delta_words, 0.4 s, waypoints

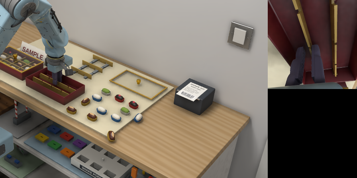R -240 934 1494, 0 100 0, -58 0 -81, 14. Camera 1850, 4 54 84, 100 -8 0

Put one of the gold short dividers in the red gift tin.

R right 13 up 44 away 14
